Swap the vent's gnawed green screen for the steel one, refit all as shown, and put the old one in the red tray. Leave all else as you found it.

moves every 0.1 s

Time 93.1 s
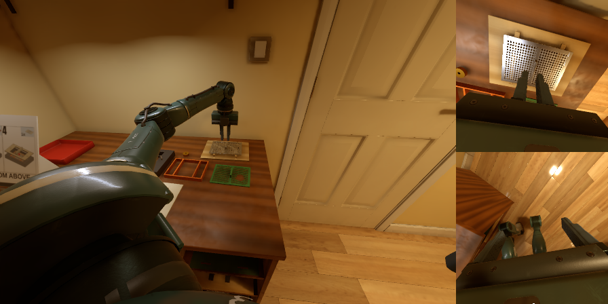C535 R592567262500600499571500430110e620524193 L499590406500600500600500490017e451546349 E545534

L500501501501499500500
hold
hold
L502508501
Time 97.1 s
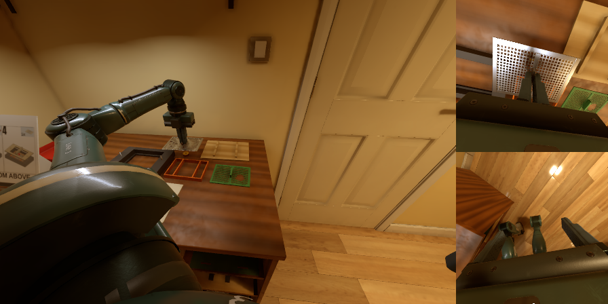C535 R592567262500600499571500430110e620524193 L454587394501600501599500488005e413544330 E545534

L448499485499502500500e472496473
L447499485e474499473
L447499485
L448500486500501501500
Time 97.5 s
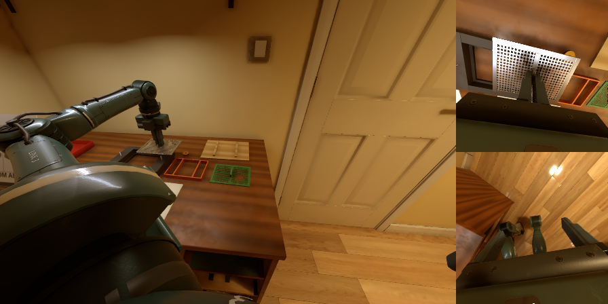C535 R592567263500600499571500430110e620524193 L428586387501600501599499486005e402543318 E545534

L449501486
L454507487500501500500
L463515490
L479520494
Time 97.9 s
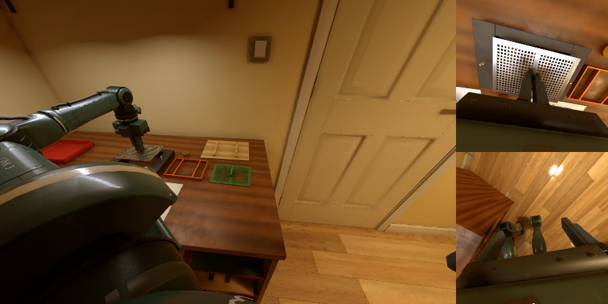C535 R592567263500600499571500430110e620524193 L410591382501600501599499484005e395541308 E545534

L493520498
L500512500
hold
hold
hold
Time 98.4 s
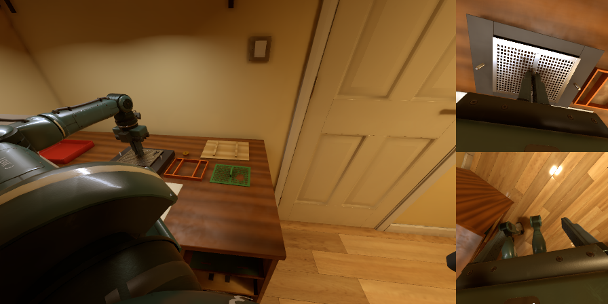C535 R592567262500600499571500430110e620524193 L409595382500600501599500484005e395541307 E545534

L500500500
hold
L500502500
L500504501
L500505501
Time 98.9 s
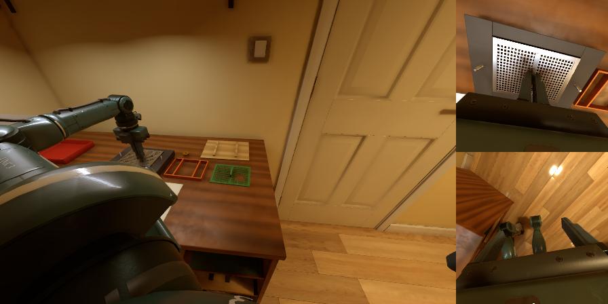C535 R592567262500600499571500430110e620524193 L409597382500600501599500484005e395541307 E545534

L500504500
L500504499
L500505500
L500505500
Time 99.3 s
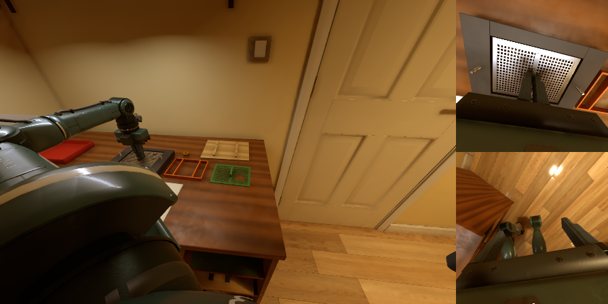C535 R592567262500600499571500430110e620524193 L409599382500600501599500484005e395541307 E545534

L500505500
L500505500
L500505500
L500505500
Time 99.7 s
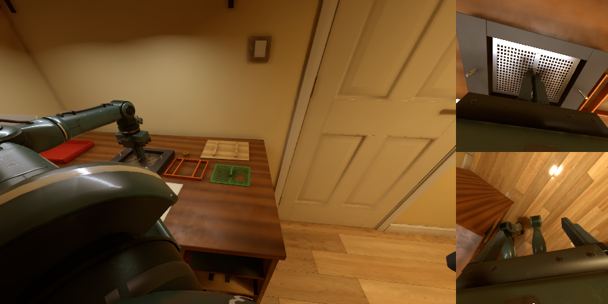C535 R592567262500600499571500430110e620524193 L409601382500600501599500484005e395541307 E545534

L500504500
L500499500
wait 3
L500500500
hold
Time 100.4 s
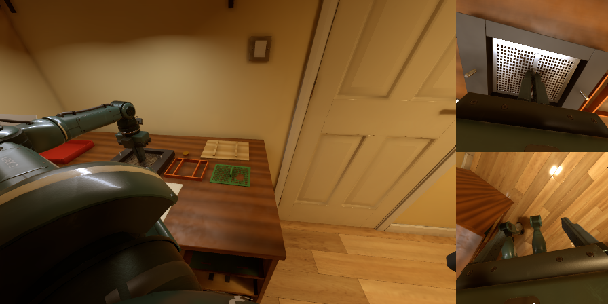C535 R592567262500600499571500430110e620524193 L409602382500600501599500484005e395541307 E545534

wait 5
L500500500500500500512
hold
hold
hold
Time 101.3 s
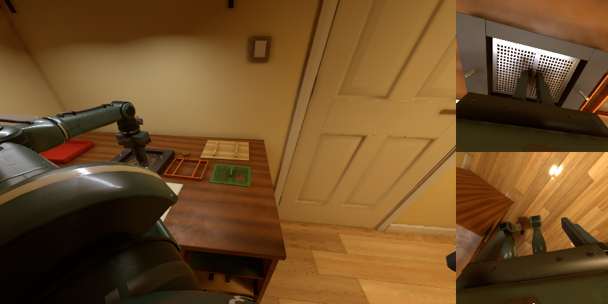C535 R592567263500600499571500430110e620524193 L409602382500600501599500484017e395541308 E545534

L500495500
L500483500
L506473498
L517468496
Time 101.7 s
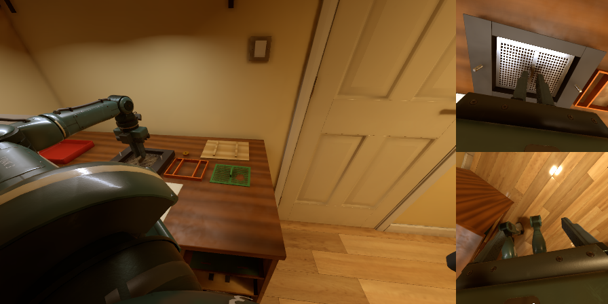C535 R592567263500600499571500430110e620524193 L410595382501600501599500484017e395541307 E545534

L530473493500500501540
L541485490500500500540
L547496489499500500540
L550500488499500500540
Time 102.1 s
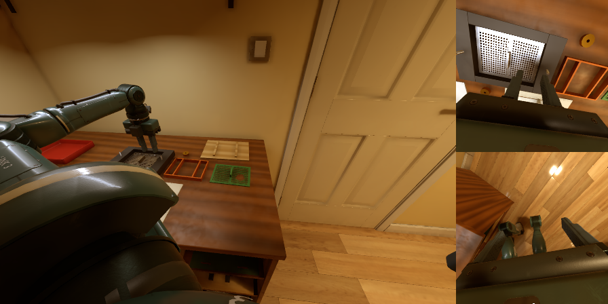C535 R592567263500600499571500430110e620524193 L426587378500600501599500484040e396540309 E545534

L550501488500500500540e507505513
L549500488500500499540
L549500489500500499537
L548501489
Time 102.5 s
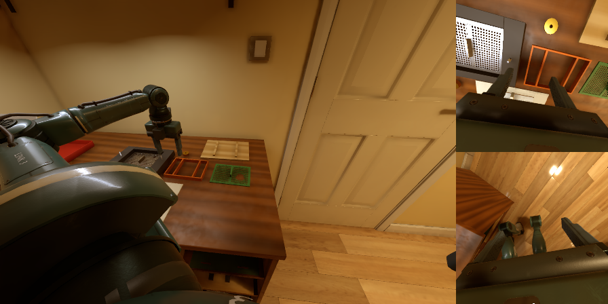C535 R592567263500600499571500430110e620524193 L448587373500600501599500484076e399541315 E545534

L541504490
L526511493
L513513497
hold
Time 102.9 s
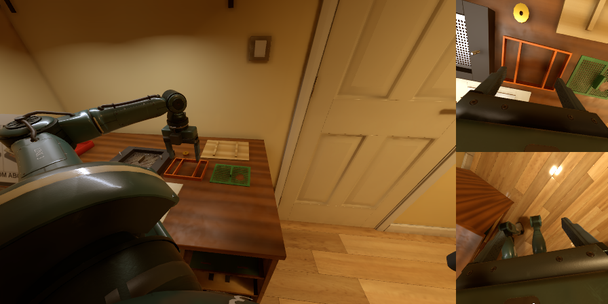C535 R592567263500600499571500430110e620524193 L460591370500600501599500484095e403542320 E545534

L501502500
hold
hold
L500509500
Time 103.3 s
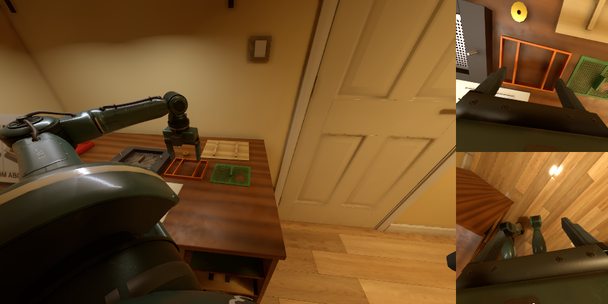C535 R592567263500600499571500430110e620524193 L461592370500600501599500484095e403542320 E545534

L500518500
L499522500
L500520500
L500517500
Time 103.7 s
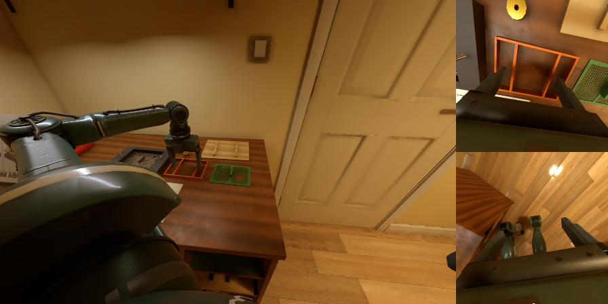C535 R592567262500600499571500430110e620524193 L461599370500600501599500484095e403542320 E545534

L500513500
L500508500
hold
hold
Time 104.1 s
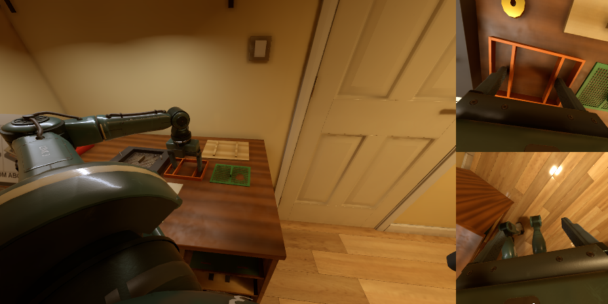C535 R592567262500600499571500430110e620524193 L461604370500600501599500484095e403542320 E545534

L500499500500500500479
hold
hold
hold
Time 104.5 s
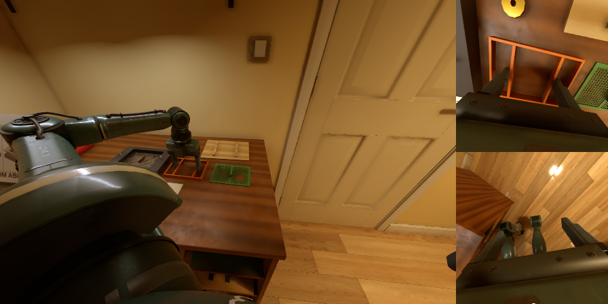C535 R592567262500600499571500430110e620524193 L461604370500600501599500484081e403542320 E545534

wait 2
L500499500
L500493500500500500490
L500486500
L500481500
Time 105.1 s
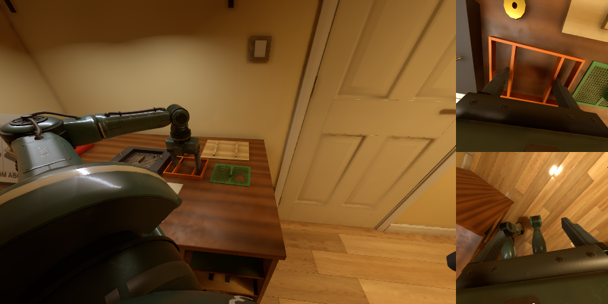C535 R592567263500600499571500430110e620524193 L461601370500600501599500484081e403542320 E545534

L500479500
L500480500
L500482500
L501489500
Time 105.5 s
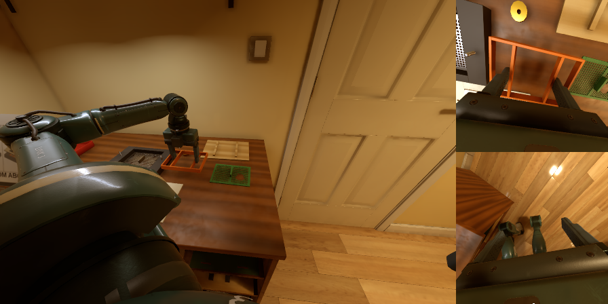C535 R592567263500600499571500430110e620524193 L461592370501600501599500484081e403542320 E545534

hold
hold
hold
L497491501
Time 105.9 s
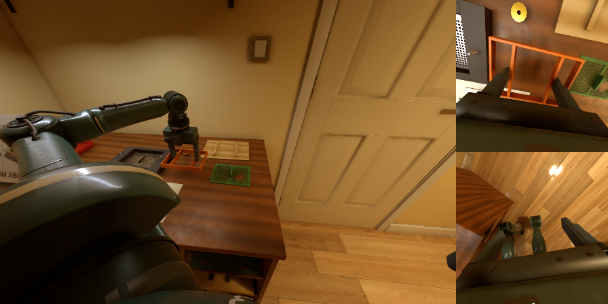C535 R592567262500600499571500430110e620524193 L461591370500600501599500484081e403542320 E545534

L491483502
L474486506e492500490
L459495510e488502484
L451500511e487500481
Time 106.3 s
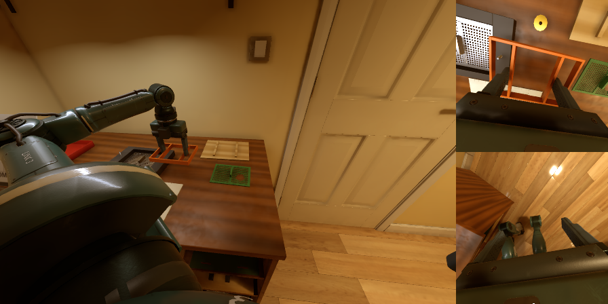C535 R592567263500600499571500430110e620524193 L450586372501600501599499484081e400542316 E545534

L450500511
L449500512
L450500512
L450500511
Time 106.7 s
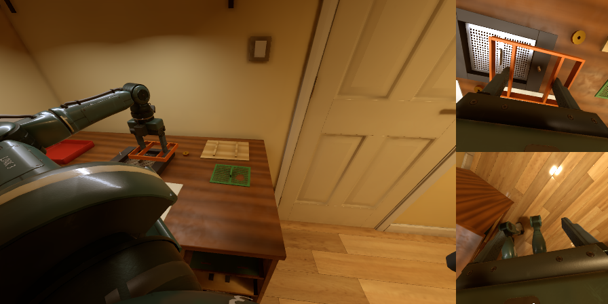C535 R592567262500600499571500430110e620524193 L429587378501600501599499484081e396541309 E545534

L452501511
L458508509
L467516508
L482520505
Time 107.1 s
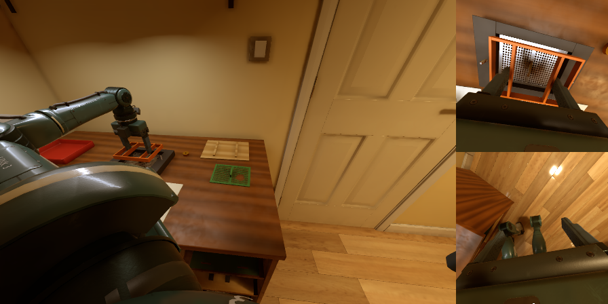C535 R592567262500600499571500430110e620524193 L409591382501600501599500484081e395540307 E545534

L495519502
L500511500
hold
hold
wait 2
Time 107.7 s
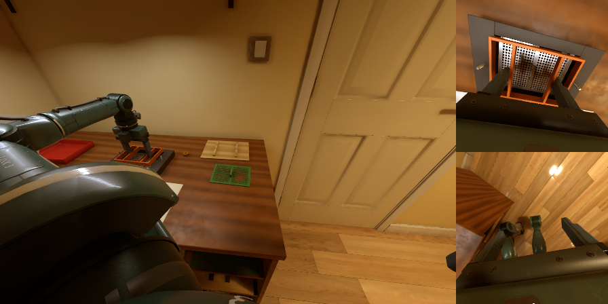C535 R592567262500600499571500430110e620524193 L409595382500600501599500484081e395540307 E545534

hold
L501499500
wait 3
L500501500
L500504500
L501506500
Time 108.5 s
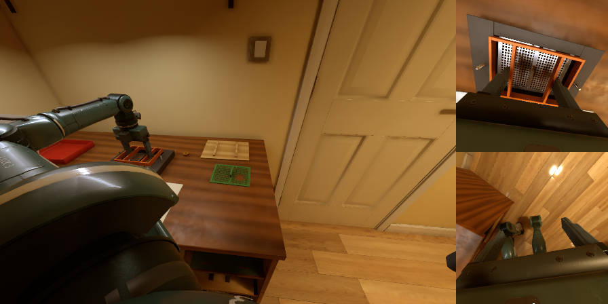C535 R592567263500600499571500430110e620524193 L409596382500600501599500484081e395540307 E545534

L501506500
L500505500
L500505500
L500505500
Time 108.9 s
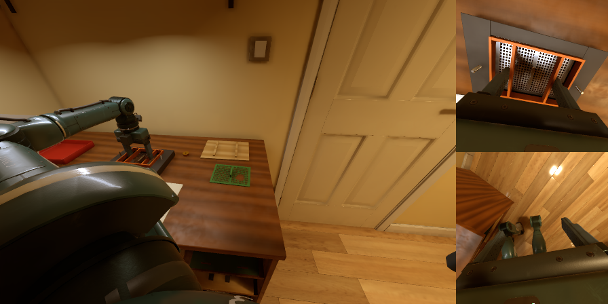C535 R592567263500600499571500430110e620524193 L409598382500600501599500484081e395540307 E545534

L500506500
L500506500
L500506500
L500504500
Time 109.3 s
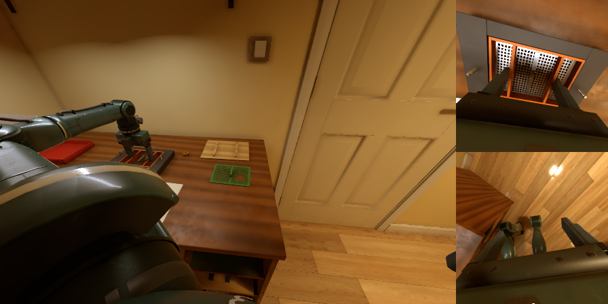C535 R592567263500600499571500430110e620524193 L409601382500600501599500484081e395540308 E545534

L500500500
hold
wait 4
L500500500500500500512
hold
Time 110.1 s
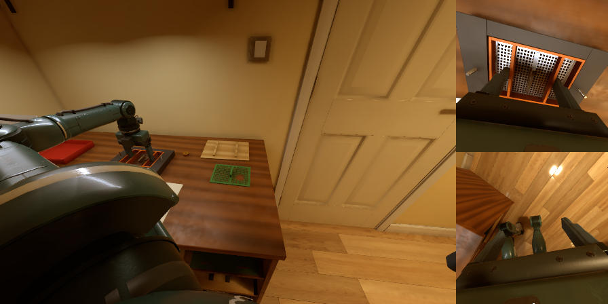C535 R592567263500600499571500430110e620524193 L409601382500600501599500484083e395540307 E545534

hold
hold
L500499500
L500490500
L500479499
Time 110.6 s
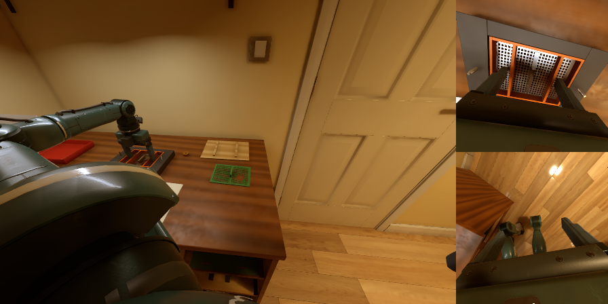C535 R592567262500600499571500430110e620524193 L409599382500600501599500484093e395540307 E545534

L504472489
L510470478500500500460
L515480467500500500460
L518493459499500500460
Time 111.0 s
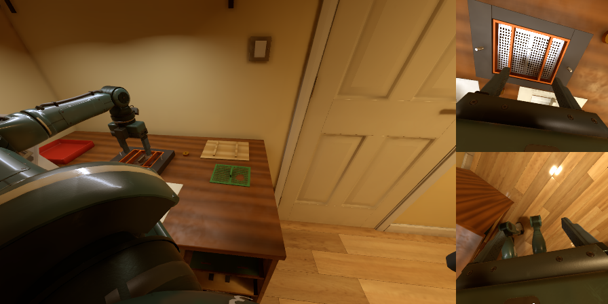C535 R592567263500600499571500430110e620524193 L413588374500600501599500484079e392538300 E545534

L519499455499500500460e489501467
L520500454500500499460
L520501454500500499463
L520501455
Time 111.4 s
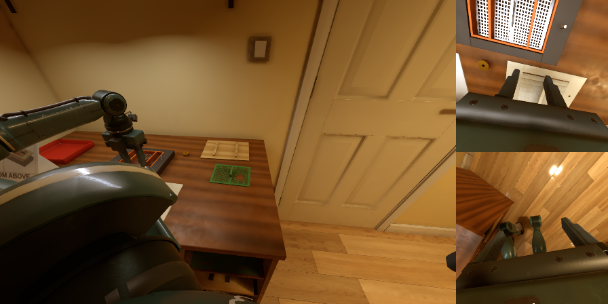C535 R592567263500600499571500430110e620524193 L421588354500600502599501484043e388538285 E545534

L520501455
L519503457e498503472
L514509469
L508515483
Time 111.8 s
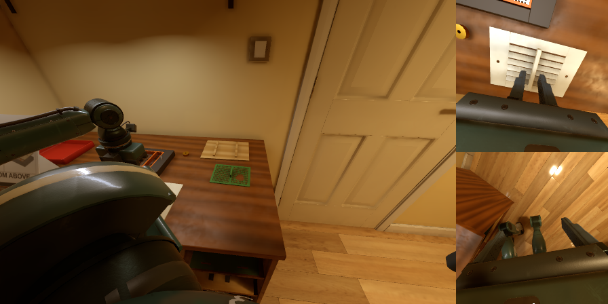C535 R592567263500600499571500430110e620524194 L429589337500600502599501484024e387538274 E545534

L503511494
hold
L500501500
hold
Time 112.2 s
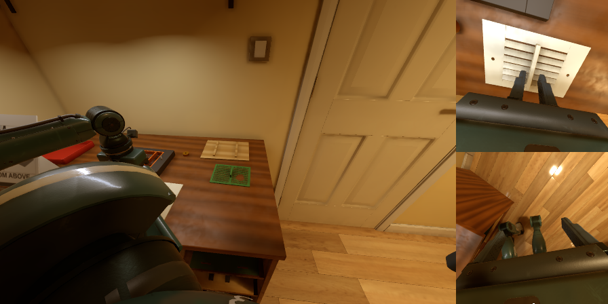C535 R592567263500600499571500430110e620524193 L429592335500600501599500484024e387539272 E545534

L500501500
L501507500
L501515500
L500517500
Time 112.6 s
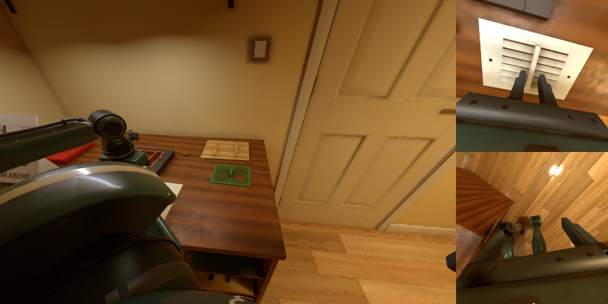C535 R592567263500600499571500430110e620524193 L430596335500600501599500484024e387539272 E545534

L500516499
L500514499
L500512500
L500507500
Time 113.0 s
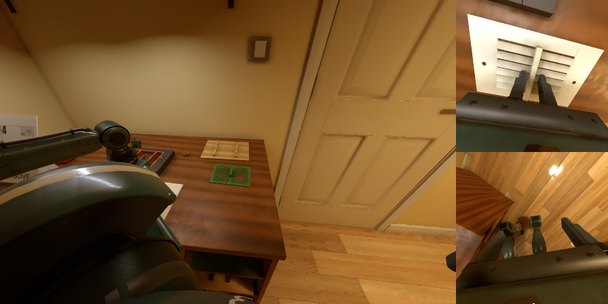C535 R592567263500600499571500430110e620524193 L430602335500600501599500484024e387539273 E545534

Le500504500
hold
L500500500500500500476
hold
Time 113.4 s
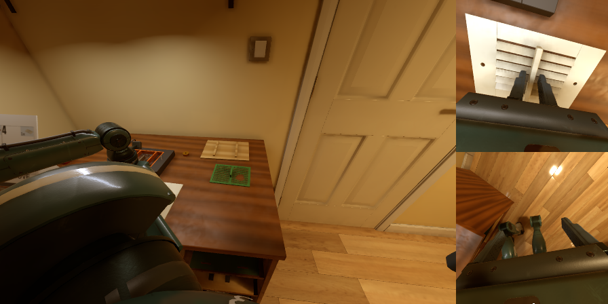C535 R592567262500600499571500430110e620524193 L430602335500600501599500484023e387540273 E545534

hold
hold
hold
hold
L500499500
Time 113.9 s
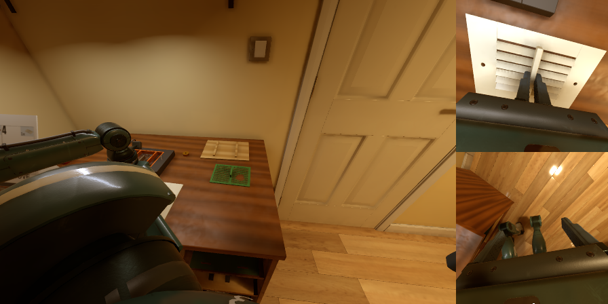C535 R592567263500600499571500430110e620524193 L430602335500600501599500484009e387540273 E545534

L500494500
L500487500
L500480500
L500476500
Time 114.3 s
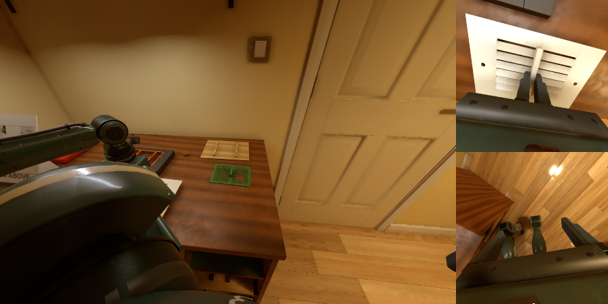C535 R592567262500600499571500430110e620524193 L430596335500600501599500484009e387539272 E545534

L500477500
L500481500e500502501
L500489500e500502501
hold
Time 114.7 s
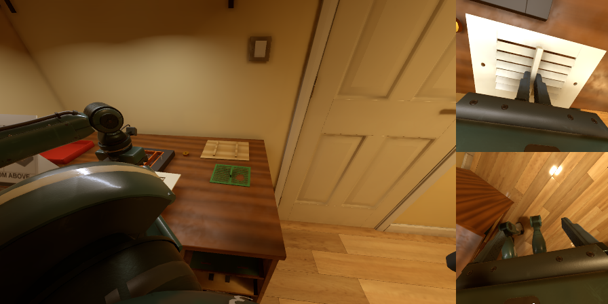C535 R592567262500600499571500430110e620524193 L430590335500600501599500484009e387538272 E545534

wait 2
L500499500
L500497500
L500490501
L499482505
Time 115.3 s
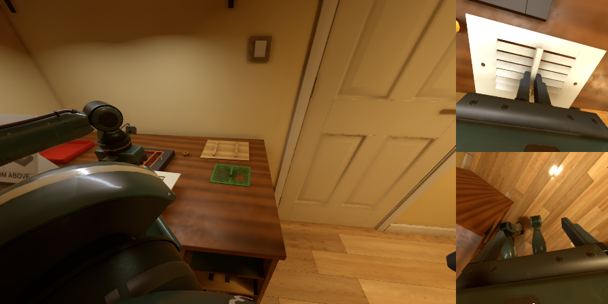C535 R592567262500600499571500430110e620524193 L430588335500600501599500484009e387538272 E545534

L492485519
L485494534e501501524
L481499543
L481499544
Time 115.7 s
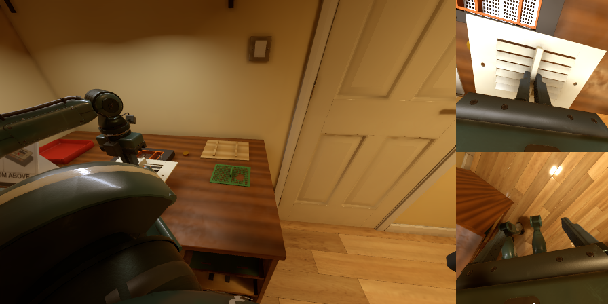C535 R592567262500600499571500430110e620524193 L424585348501600500599499484009e387538282 E545534

L480499544
L480499545
L480499545
L481499544
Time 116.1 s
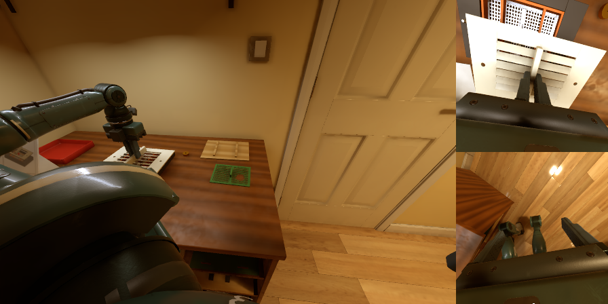C535 R592567262500600499571500430110e620524193 L416585367501600500599499484009e391537296 E545534

L482500540e512505533
L485502534e511507527
L490507522
L495511510
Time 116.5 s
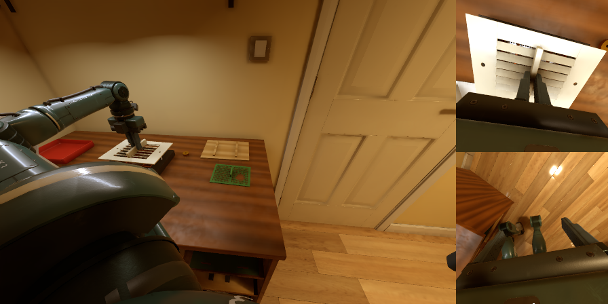C535 R592567262500600499571500430110e620524193 L410586381501600500599499484009e395539307 E545534

L498508503
L500502501500500500500
hold
hold
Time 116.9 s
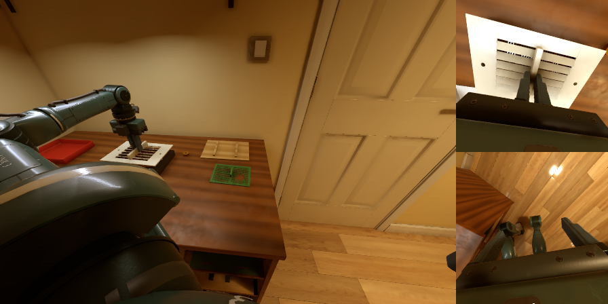C535 R592567262500600499571500430110e620524193 L409589382500600501599500484009e395539308 E545534

hold
L500501499
L500503499
L500504500
L500504500
